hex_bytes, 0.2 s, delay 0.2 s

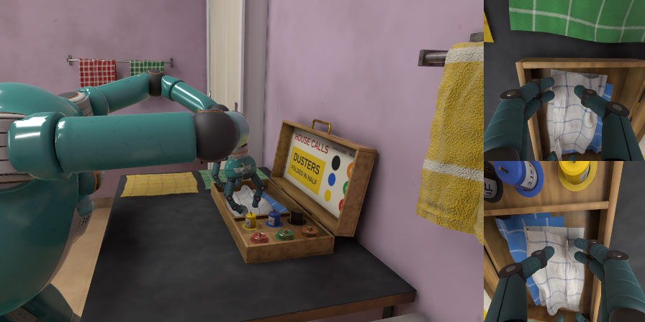R 20 362 890, 17 98 5, -95 18 -24, 30, tips 0 -24 145, 12 23 147, -12 23 147. L -32 363 1081, 16 99 4, 96 -17 23, 30, tips 0 24 146, 12 -23 147, -12 -23 147. Base. Camera 413, 0 25 97, 100 -2 0

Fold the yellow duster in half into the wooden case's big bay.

8028077C3800800800C0E8008008008008008008008008007F57EE7D1800800800C2B800800800800800800800800800800800800
